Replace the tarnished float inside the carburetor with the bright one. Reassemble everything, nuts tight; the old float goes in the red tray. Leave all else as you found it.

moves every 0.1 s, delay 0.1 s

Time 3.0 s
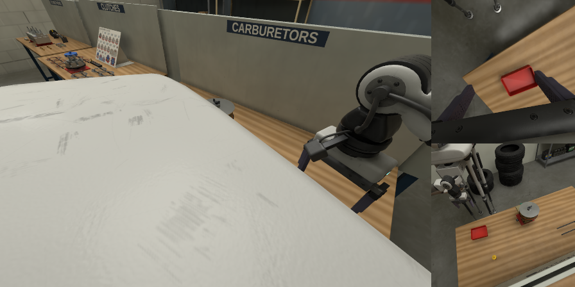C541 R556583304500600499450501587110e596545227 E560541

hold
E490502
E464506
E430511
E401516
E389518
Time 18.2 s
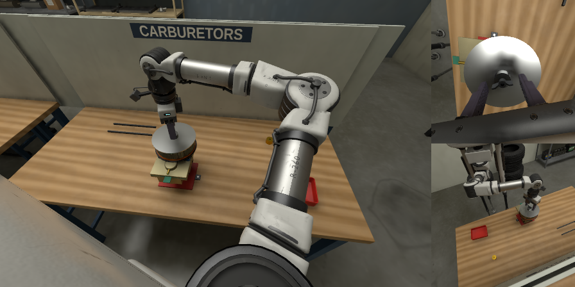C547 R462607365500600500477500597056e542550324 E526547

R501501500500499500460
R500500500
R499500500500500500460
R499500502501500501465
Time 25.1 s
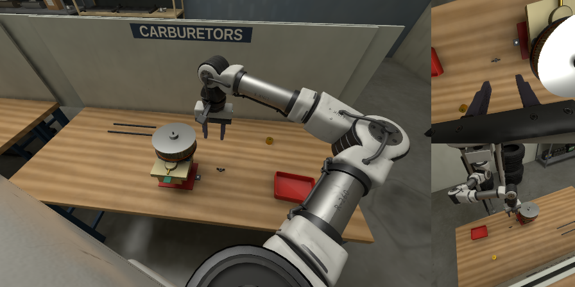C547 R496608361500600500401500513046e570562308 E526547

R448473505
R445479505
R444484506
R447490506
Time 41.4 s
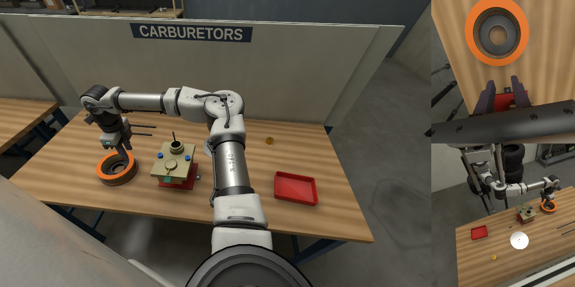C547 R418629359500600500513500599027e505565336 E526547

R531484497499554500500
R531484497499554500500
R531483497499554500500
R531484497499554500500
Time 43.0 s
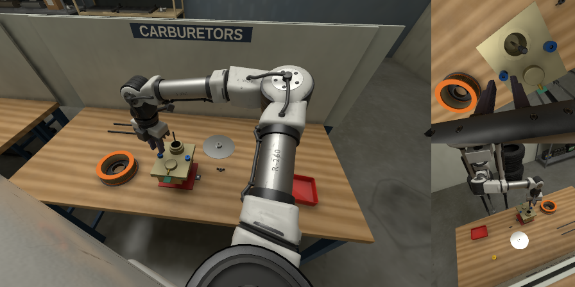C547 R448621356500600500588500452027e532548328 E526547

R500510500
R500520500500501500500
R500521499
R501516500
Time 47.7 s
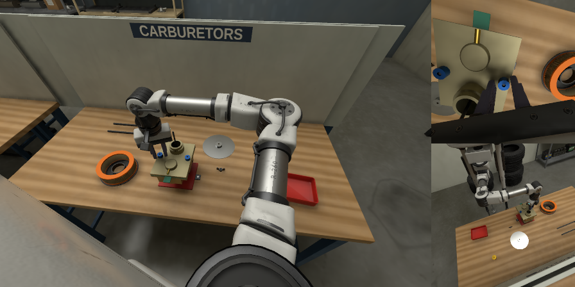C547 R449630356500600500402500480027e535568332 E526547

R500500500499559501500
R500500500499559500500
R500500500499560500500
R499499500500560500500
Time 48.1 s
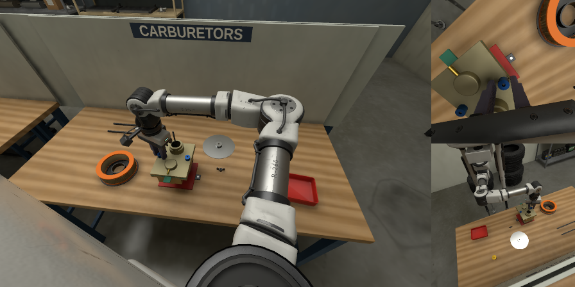C547 R449630356500600500419500559027e535565331 E526547

R500500500500560500500e501495499
R500500500499559500500
R500500500499559501500
R500500500500560501500
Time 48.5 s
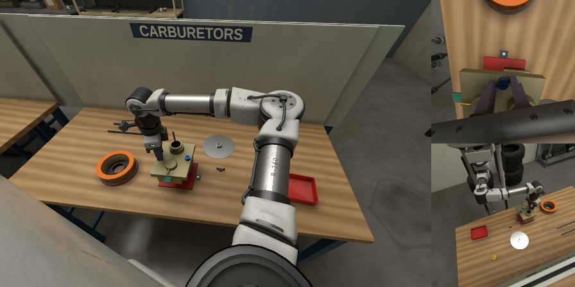C547 R449630356500600500500500600027e534562331 E526547

R500500500500560500500
R500500500499560500500
R499500500499560500500
R500500500499560500500
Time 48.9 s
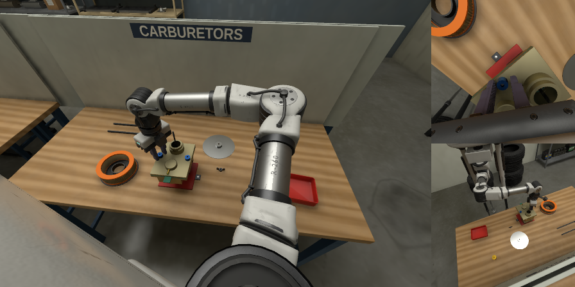C547 R449630356500600500575500566027e534558330 E526547

R500500500500559500500
R500499500500559500500
R500500499499559500500
R500500500499560501500e498492498
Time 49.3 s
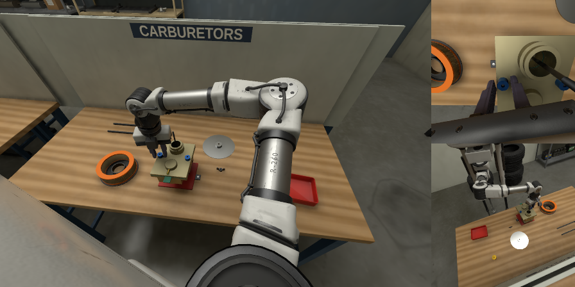C547 R449629355500600500599500489027e533553329 E526547

R500500500499560501500
R500500500499560500500
R500500500499560500500
R500500500500556500500
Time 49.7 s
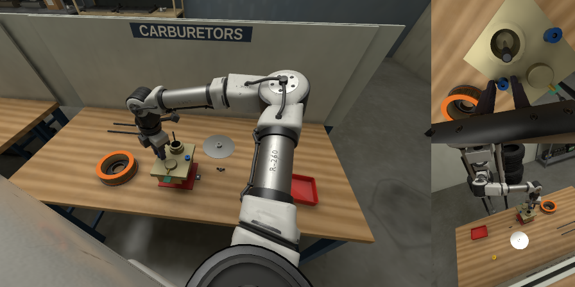C547 R449629355500600500558500419027e531548328 E526547

R500500500500536500500
R500499500500515500500
hold
R500500500
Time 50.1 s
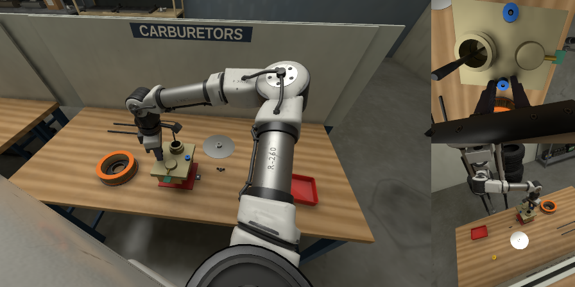C547 R449629355500600500518500402027e531546328 E526547

R500500500500499500473
hold
hold
hold
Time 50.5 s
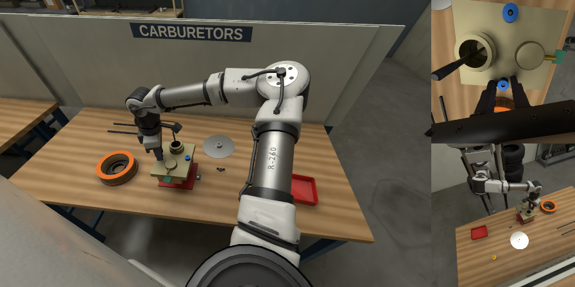C547 R449629355500600500519500402021e531546328 E526547

R500500500500496500500
R500500500500477500500
R500500500500456500500
R500500500501443500500
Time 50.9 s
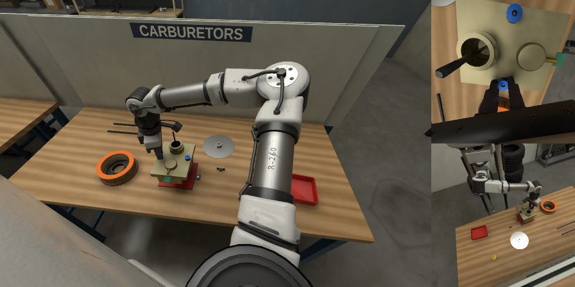C547 R449629356500600500531500405017e531547328 E526547

R500500500501440500500
R500500500501440500500
R500501500501441500500
R500501500501441500500
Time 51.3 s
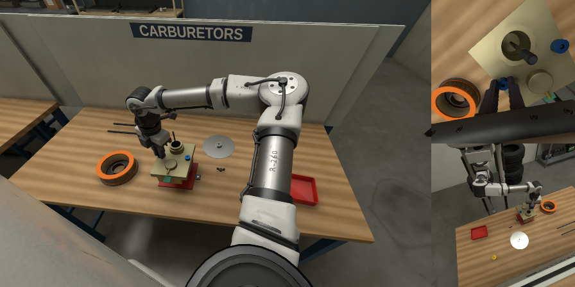C547 R448629356500600499594500467017e533553329 E526547

R500501500501440500500
R501501500501440500500
R501501500501440500500
R501501500501440500500
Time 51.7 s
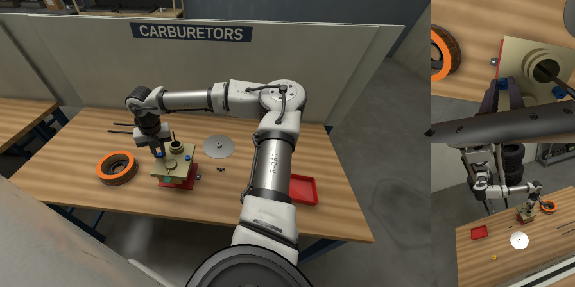C547 R448629356500600500592500538017e533557330 E526547

R501501500501440500500
R501501500501441500500
R501501500501441500500
R501501500501440500500
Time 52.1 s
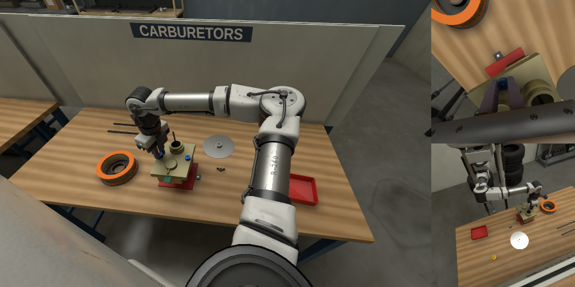C547 R448629356500600500534500594017e534560331 E526547

R501501500501440500500
R501501500501440500500
R501501500501440500500
R501501500501440500500
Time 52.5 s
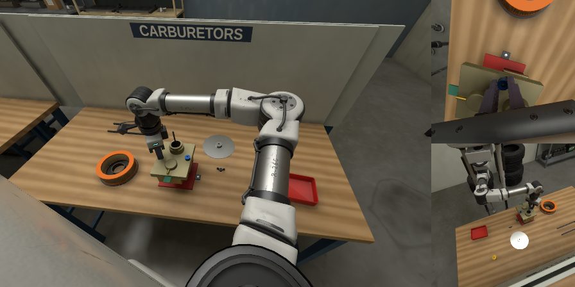C547 R448629355499600500443500582017e535564331 E526547

R501501500501441500500
R501501500502441500500
R501501501502440500500
R501501501501440500500
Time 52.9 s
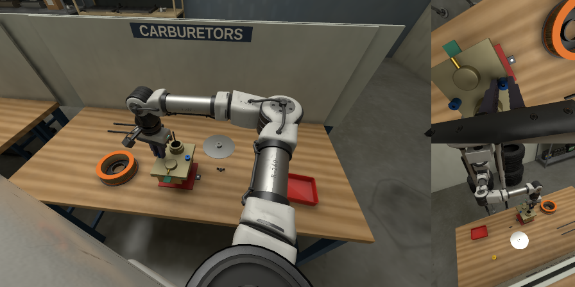C547 R448629355500600499403500524017e535566332 E526547

R501501501501440500500
R501501500501440500500
R501501500501444500510
R501501500501464500500
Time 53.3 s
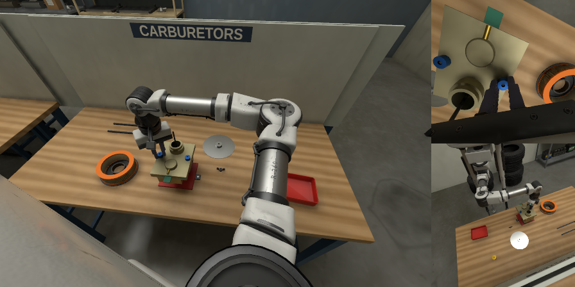C547 R448629355500600500424500435017e535569332 E526547

R501501500501485500500
hold
hold
R500501500
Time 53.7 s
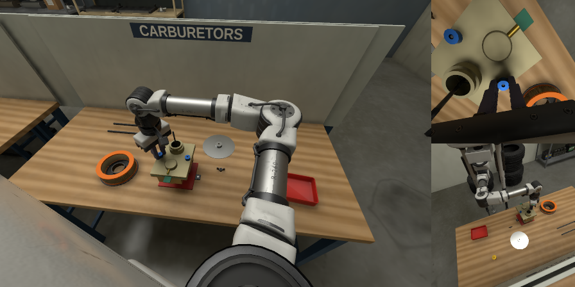C547 R449629355500600500440500420027e535569332 E526547

R499500500500504500500
R499500500500524500500
R500500500499545500500
R500500500499557500500
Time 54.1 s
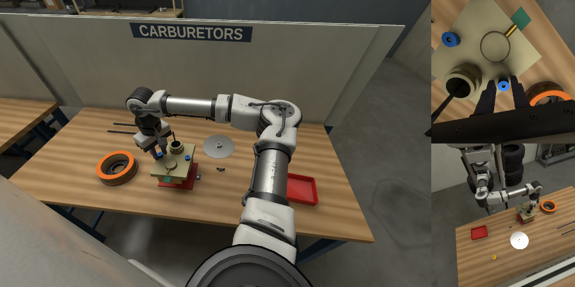C547 R448629355500600500425500434027e535568332 E526547

R500500500499559500500e499497500
R500500500500560500500
R500500500500560500500
R500500500500560500500
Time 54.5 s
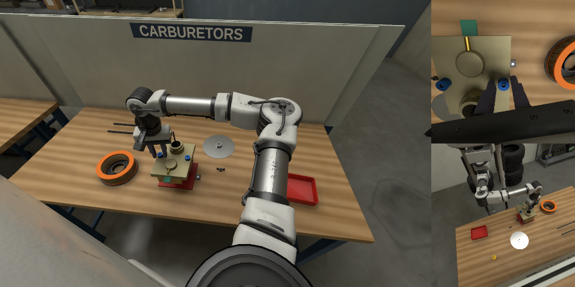C547 R449629355500600500401500511027e535566331 E526547

R500500500499559501500
R500500500499559501500
R500500500499560500500
R500500500499560500500e498496500
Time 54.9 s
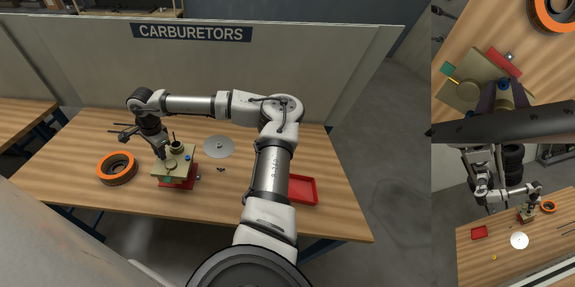C547 R449629355500600500433500575027e535564331 E526547

R500500500500560500500
R500500500500559500500
R500500500499559500500
R500500500499560500500
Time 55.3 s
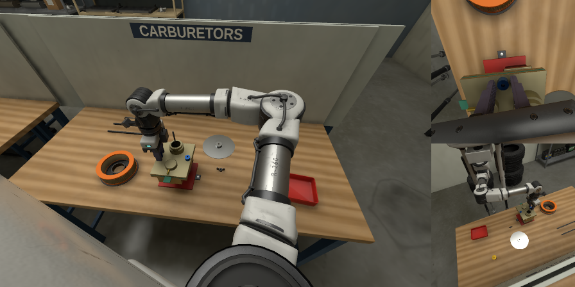C547 R449630355500600500511500599027e534562331 E526547

R500500500500560500500
R500500500500560500500
R499499500500560501500
R500500500499560501500
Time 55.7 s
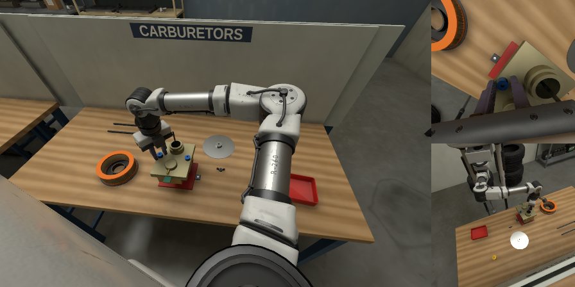C547 R449630355500600500587500549027e534557330 E526547

R500500500499559500500
R500500500499559500500
R500500500499560500500e497491498
R500500500499560500500
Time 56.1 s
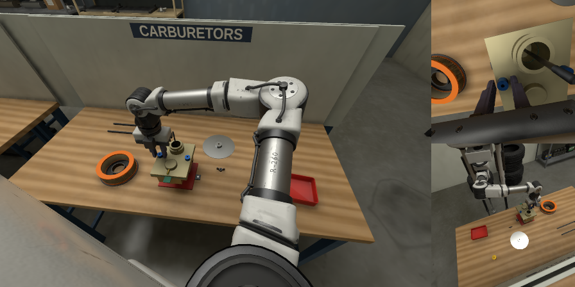C547 R449630355500600500595500469027e533553329 E526547

R500500500499560500500
R500499500500559500500
R500500500500556500500
R500500500500536500500
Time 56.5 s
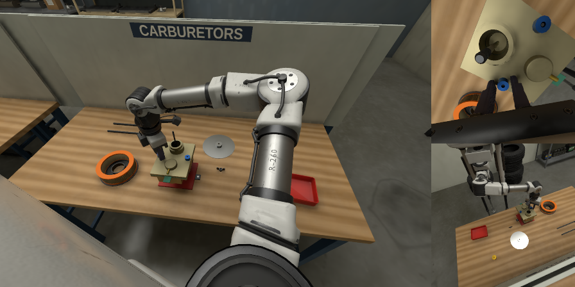C547 R449629355500600500540500409027e531547328 E526547

R500500500500515500500
hold
hold
R500500500500500500473
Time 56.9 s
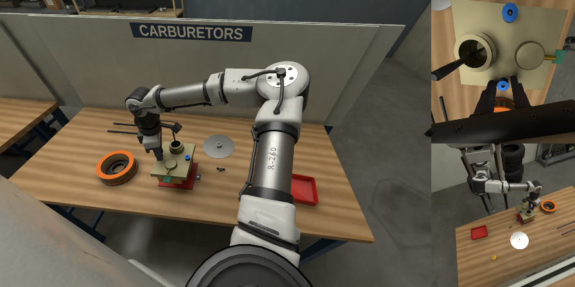C547 R449629355500600500519500402027e530546328 E526547

hold
hold
hold
R500500500
hold
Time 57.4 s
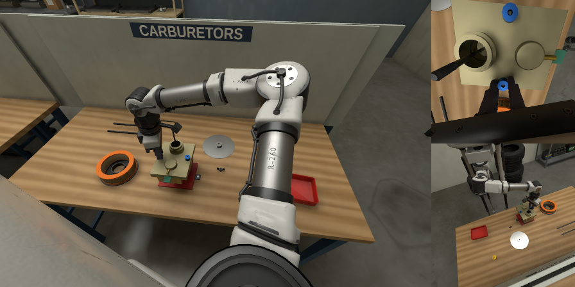C547 R449629355500600500519500402018e531546328 E526547

R500500500500496500500
R500500500500476500500
R500500500500455500500
R500500500500443500500
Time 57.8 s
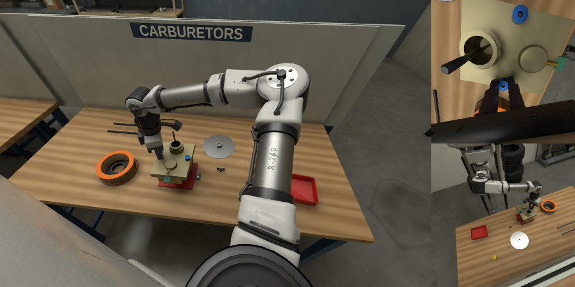C547 R449629356500600500539500408017e531547328 E526547

R500500500500441500500
R500500500501440500500
R500500500501440500500
R500500500501440500500
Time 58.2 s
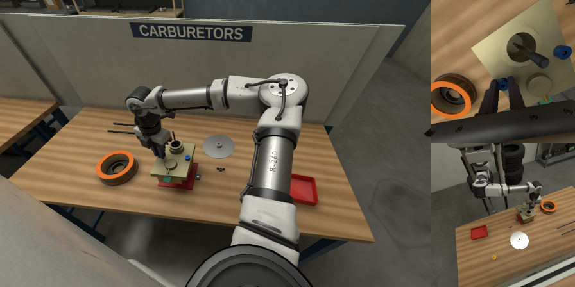C547 R448629356500600500597500477017e533554329 E526547

R500500500501441500500
R501500500501441500500
R501500500501440500500
R501500500501440500500
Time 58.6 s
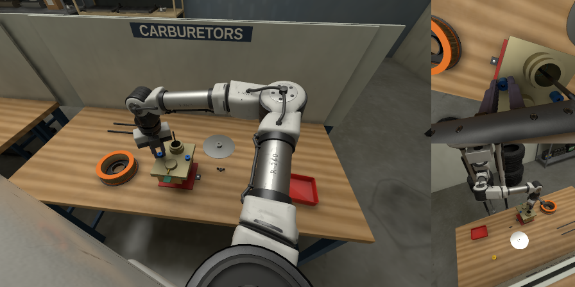C547 R448629356500600500583500556017e534558330 E526547

R501500500501440500500
R501500500501440500500
R501500500501440500500
R501500500501441500500
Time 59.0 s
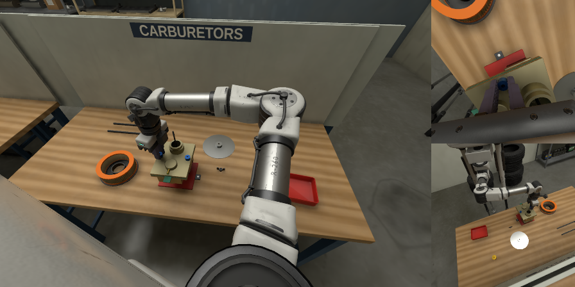C547 R448629355500600500513500599017e534562331 E526547

R501500500501441500500
R501500500501440500500
R501500500501440500500
R501500500501440500500
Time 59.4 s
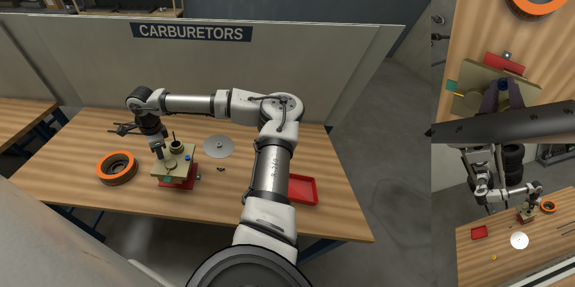C547 R448629355500600499435500576017e535565331 E526547

R501500500501441500500
R501500500502440500500
R501500500502440500500
R501500500501440500500
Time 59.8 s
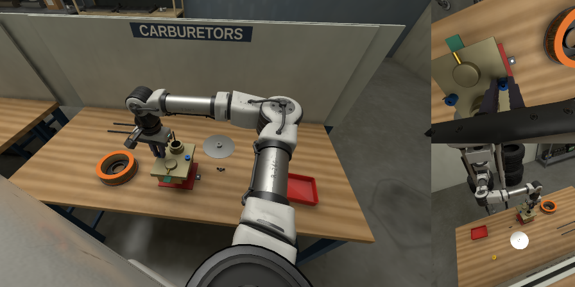C547 R448629355500600500401500513017e535566332 E526547

R501500500501441500500
R501500500501441500500
R501500500501444500510
R501500500500463500500
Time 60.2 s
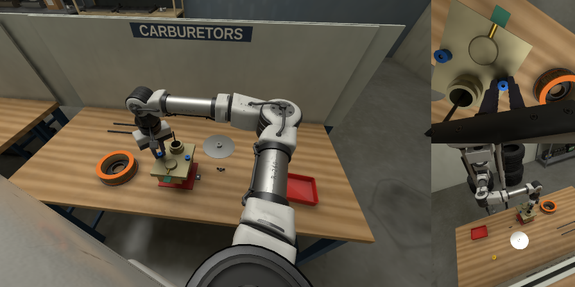C547 R448629355500600500430500429017e535569332 E526547

R501500500500485500500
hold
hold
R500500500500500500500
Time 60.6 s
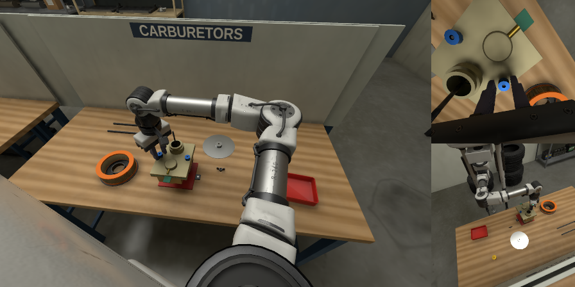C547 R449629355500600500440500420027e535569332 E526547

R499500500500504500500
R500500500500523500500
R500500500500545500500
R500500500499557500500
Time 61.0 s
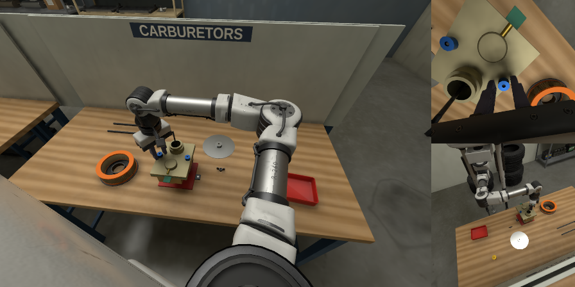C547 R449629355500600500419500442027e535568332 E526547

R500500500499559500500e500498500
R500500500499560500500
R500500500500560500500
R500500500500560500500
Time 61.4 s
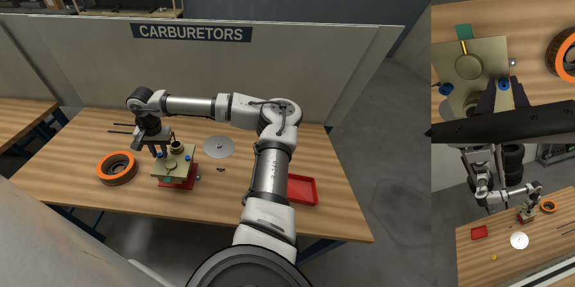C547 R449629355500600500401500511027e535568332 E526547

R500500500500559500500
R500500500499560501500
R500500500499560501500
R500500500499560500500
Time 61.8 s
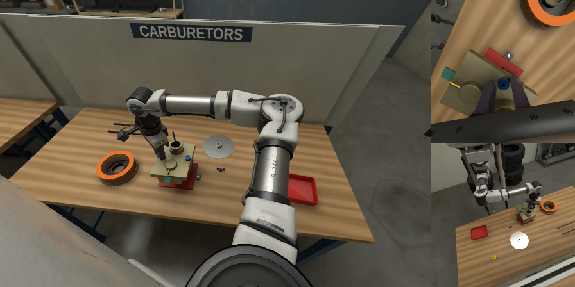C547 R449629355500600500451500587027e535564331 E526547

R499500500499559500500
R499500500499559500500
R500499500500560500500e500495499
R500499500500560500500
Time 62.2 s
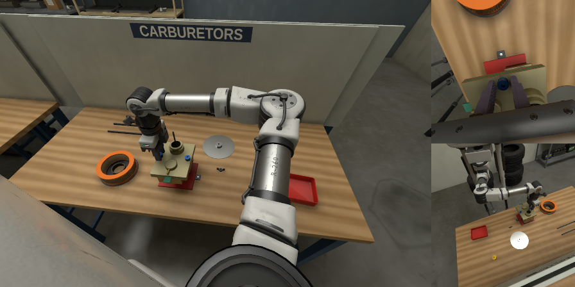C547 R448629356500600500532500595027e534561331 E526547

R500500500499560500500
R500500500499559500500
R500500500499559500500
R500500500500560500500
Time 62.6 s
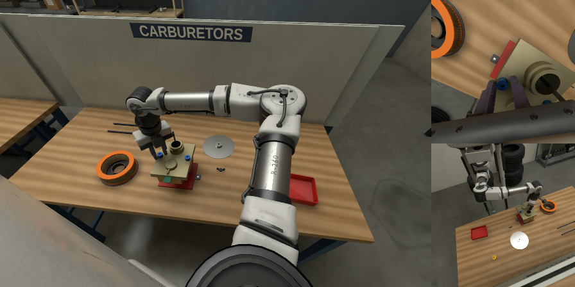C547 R449629355500600500591500540027e534558330 E526547

R500500500500560500500
R500500500499560500500
R500500500499559500500
R500500500499560500500
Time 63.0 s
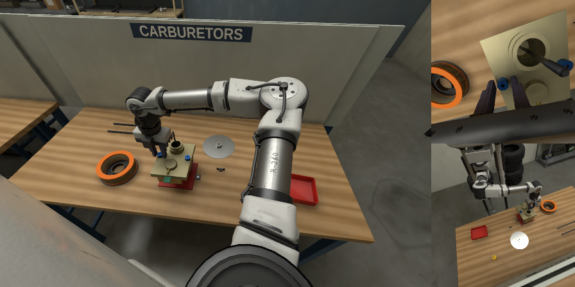C547 R449629356500600500595500468027e533554330 E526547

R499500500500560500500
R500499500500560500500
R500500500499555500500
R500500500499536501500
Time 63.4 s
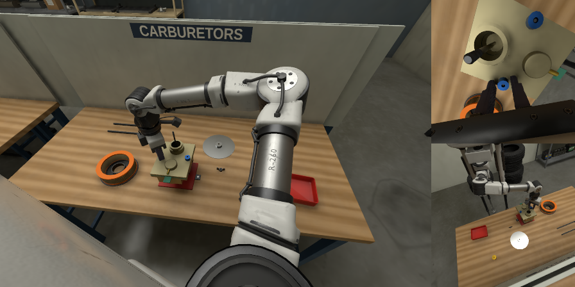C547 R449629355500600500532500405027e531547328 E526547

R500500500500515500500
hold
hold
R500500500500500500473
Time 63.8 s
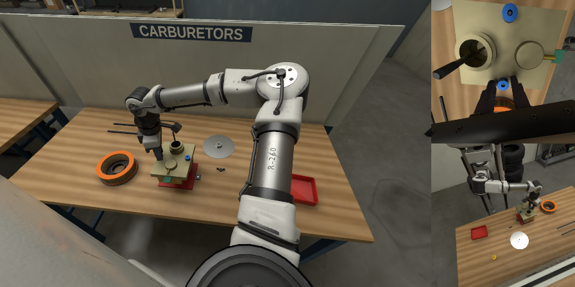C547 R449629355500600500519500402027e531546328 E526547

hold
hold
hold
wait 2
R500500500500496500500
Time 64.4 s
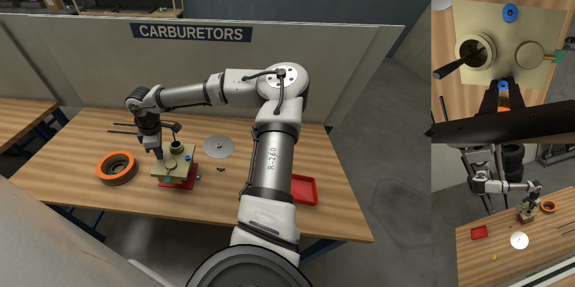C547 R449629355500600500519500402018e531546328 E526547

R500500500500476500500
R500500500500455500500
R500500500500443500500
R500500500501441500500
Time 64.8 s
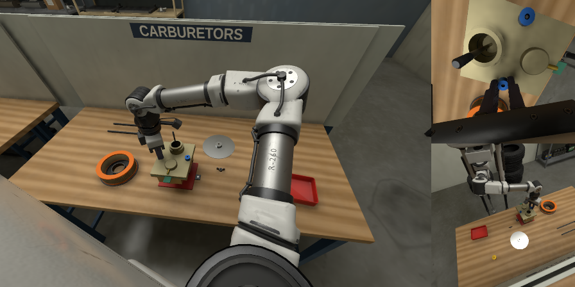C547 R449629355500600500548500412017e531549328 E526547

R500500500501441500500
R500500500501440500500
R500500500501440500500
R500501500501440500500
